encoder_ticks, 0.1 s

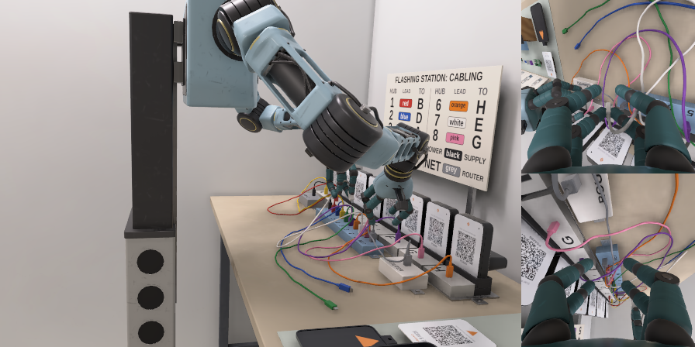R joints 28 45 -52 104 69 -62 -129, 434 -99 130, 9 52 -85, -98 18 1, 39, tips 19 -27 131, 19 28 131, -19 27 131, -19 -28 131. L joints 31 38 -57 112 64 -69 -34, 378 17 163, -1 -54 -84, 0 84 -54, 17, tips 19 17 131, 19 -17 130, -19 -8 131, -19 9 131. Torso joints 841. Base. Camera -68 -1040 407, 20 96 -18, 98 -20 3
2370,2559,1451,3227,2832,1347,576,39,19,-27,131,19,28,131,-19,27,131,-19,-28,131,2400,2476,1395,3324,2778,1265,1657,17,19,17,131,19,-17,130,-19,-8,131,-19,9,131,841,0,0,2048

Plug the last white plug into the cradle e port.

2418,2493,1444,3148,2798,1328,614,39,19,-27,131,19,28,131,-19,27,131,-19,-27,131,2495,2440,1363,3254,2743,1136,1678,17,19,17,131,19,-16,130,-19,31,100,-19,-30,101,841,0,0,2048
